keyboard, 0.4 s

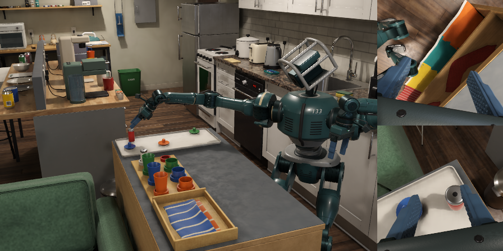R -319 701 2088, -70 71 -4, -6 0 100, 56. L 582 647 1504, -12 99 0, -75 -9 -65, 80. Base. Camera 811, -1 32 95, 100 2 0

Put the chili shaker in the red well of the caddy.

R> a8 f2 w20 e1
